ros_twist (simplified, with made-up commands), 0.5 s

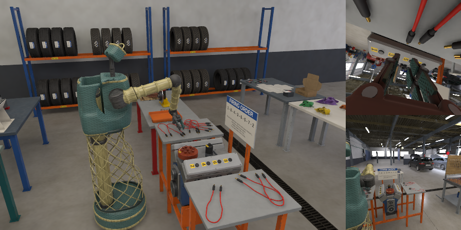R 664 -97 90, 14 -88 -46, 99 16 1, 28. Base. Camera -33 -2282 1128, 25 90 -37, 96 -27 -1

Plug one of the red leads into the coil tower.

twist: {linear: {x: -0.001, y: 0.001, z: -0.016}, angular: {x: -0.02, y: 0.01, z: 0.01}}
gripper: {position: 0.028}
cmd_vel: {linear: {x: 0.000, y: 0.000}, angular: {z: 0.000}}
